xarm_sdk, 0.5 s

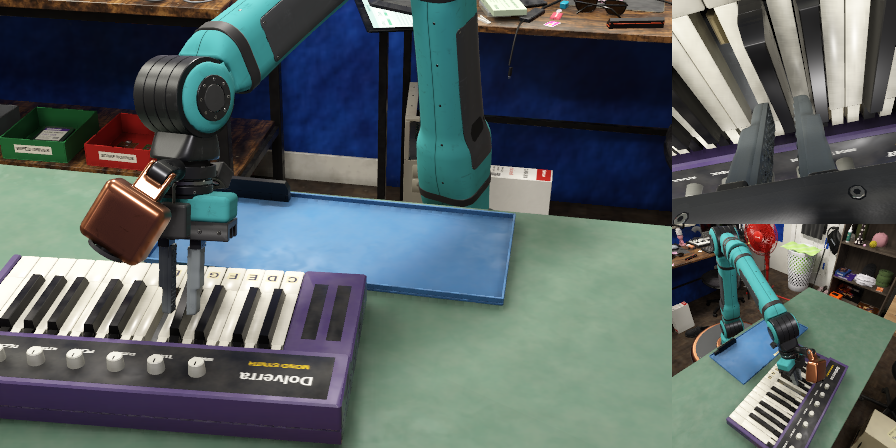R 771 -136 66, 34 8 -94, -23 97 0, 16. Camera 1556 345 660, -82 -31 -48, -35 94 -1
arm.set_servo_cartesian([770.5, -136.5, 66.1, -179.7, 20.2, -166.5])
arm.set_gripper_position(124)

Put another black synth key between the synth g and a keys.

arm.set_servo_cartesian([770.1, -137.2, 67.2, -179.7, 19.9, -166.6])
arm.set_gripper_position(1)
